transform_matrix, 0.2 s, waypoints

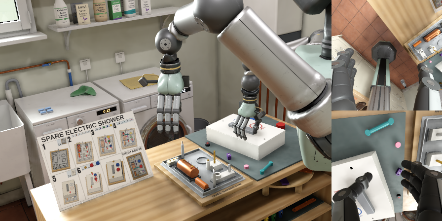R 275 -534 150, 2 2 -100, 71 71 3, 60, tips 0 -40 145, 23 38 146, 0 38 146, -23 38 146. L 484 -28 438, 0 0 -100, 0 -100 0, 126, tips 0 76 145, 23 -74 147, 0 -74 147, -23 -74 147. Base. Camera 232 1002 903, 24 -89 -38, -97 -23 -6
right matrix: -0.707 0.707 0.023 0.275 0.708 0.706 0.020 -0.534 -0.002 0.030 -1.000 0.150; gripper: 0.060; thumb: 0.000 -0.040 0.145; index: 0.023 0.038 0.146; middle: 0.000 0.038 0.146; ring: -0.023 0.038 0.146
left matrix: 1.000 0.000 -0.002 0.484 0.000 -1.000 0.002 -0.028 -0.002 -0.002 -1.000 0.438; gripper: 0.126; thumb: 0.000 0.076 0.145; index: 0.023 -0.074 0.147; middle: 0.000 -0.074 0.147; ring: -0.023 -0.074 0.147
base: 0.000 0.000 0.000

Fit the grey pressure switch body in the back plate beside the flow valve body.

right matrix: -0.706 0.708 0.015 0.222 0.708 0.706 0.015 -0.569 0.000 0.021 -1.000 0.151; thumb: 0.000 -0.039 0.145
left matrix: 1.000 0.000 -0.001 0.485 0.000 -1.000 0.001 -0.027 -0.001 -0.001 -1.000 0.438
base: 0.001 0.000 -0.001
